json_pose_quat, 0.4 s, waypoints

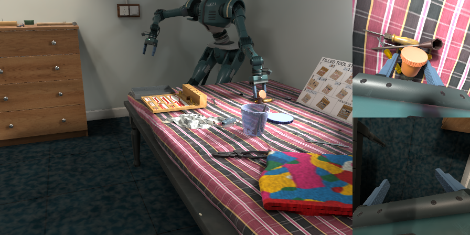R 453 -316 178, 33 0 -94, 0 -100 0, 110. L 381 706 35, 8 28 -96, 96 -26 0, 60. Base. Camera 2008 1760 575, -63 -70 -34, -75 67 0
{"right": {"position": [0.453, -0.316, 0.178], "rotation": [0.002, 0.986, 0.000, 0.169], "gripper": 0.110}, "left": {"position": [0.381, 0.706, 0.035], "rotation": [0.088, -0.786, -0.601, -0.116], "gripper": 0.060}, "base": [0.000, 0.000, 0.000]}

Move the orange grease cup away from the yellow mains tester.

{"left": {"position": [0.382, 0.707, 0.035], "rotation": [0.088, -0.786, -0.601, -0.117], "gripper": 0.055}}
